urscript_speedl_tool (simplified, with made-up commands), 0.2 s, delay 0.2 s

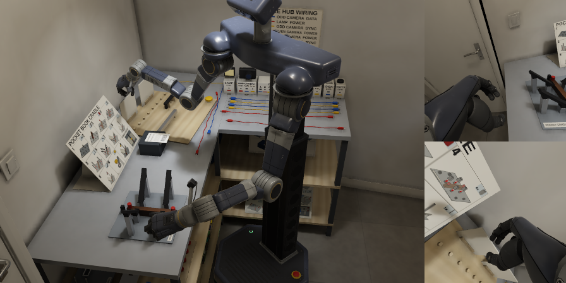R -495 1033 1845, 7 90 42, -97 -2 22, 24, tips 15 28 125, 24 66 125, 6 67 125, -10 40 66, -22 39 60. L -223 1026 904, -22 91 36, 97 18 16, 38, tips 15 -21 125, 23 -73 126, 6 -74 125, -10 -40 66, -21 -39 59. Base. Camera 1260, -3 60 80, 100 5 0

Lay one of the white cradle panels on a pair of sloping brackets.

right: speedl(in_tool([-0.030, 0.093, 0.121, 0.13, -0.10, 0.16]), a=5)
right: rq_move(192)
right: set_thumb([0.000, 0.000, 0.000])
right: set_index([0.000, 0.000, 0.000])
right: set_middle([0.000, 0.000, 0.000])
right: set_ring([0.000, 0.000, 0.000])
right: set_little([0.000, 0.000, 0.000])
left: speedl(in_tool([0.000, 0.000, 0.000, 0.00, 0.00, 0.00]), a=5)
left: rq_move(155)
left: set_thumb([0.000, 0.000, 0.000])
left: set_index([0.000, 0.000, 0.000])
left: set_middle([0.000, 0.000, 0.000])
left: set_ring([0.000, 0.000, 0.000])
left: set_little([0.000, 0.000, 0.000])
set_base([0.000, 0.000, 0.00])
